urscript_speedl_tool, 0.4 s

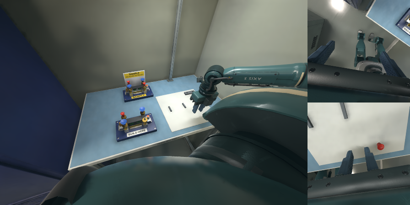R 234 418 355, 0 100 0, 95 0 30, 28. L -332 144 20, 0 100 0, 82 0 57, 110. Base. Head -34 46. Camera 481, 0 71 70, 100 0 0

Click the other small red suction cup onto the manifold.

speedl(in_tool([-0.030, 0.126, 0.030, 0.00, 0.00, 0.00]), a=5) # right
rq_move(190) # right
speedl(in_tool([0.000, 0.000, 0.000, 0.00, 0.00, 0.00]), a=5) # left
rq_move(0) # left
set_base([0.000, 0.000, 0.000])
set_head([0.00, 0.00])
